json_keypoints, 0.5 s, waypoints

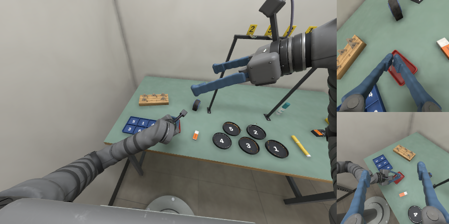R 421 -87 399, 49 65 -58, 83 -55 8, 124. L 523 -2 61, 75 -21 -63, -61 -59 -53, 1. Camera 100 7 577, 69 6 -72, 8 -100 0
{"right": {"points": [362.3, -164.9, 468.8, 361.2, -47.0, 393.4, 480.9, -126.1, 405.5]}, "left": {"points": [433.8, 22.8, 136.8, 517.2, -8.3, 55.7, 529.8, 3.7, 66.6]}}

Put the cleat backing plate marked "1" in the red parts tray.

{"right": {"points": [362.1, -164.8, 468.9, 361.0, -46.9, 393.5, 480.7, -126.1, 405.6]}, "left": {"points": [432.7, 23.2, 116.1, 516.5, -7.5, 35.3, 528.9, 4.4, 46.2]}}
